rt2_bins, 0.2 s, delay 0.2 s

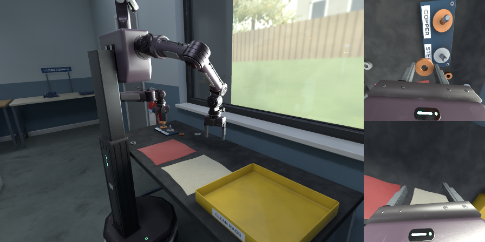R 294 -445 105, 0 0 -100, 19 -98 0, 93. L 299 46 106, 0 0 -100, 94 -34 0, 47. Base. Camera -571 -1106 526, 65 70 -28, 72 -69 -5

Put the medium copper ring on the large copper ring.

0 147 161 128 128 128 131 75 137 139 128 128 128 128 176 128 128 128
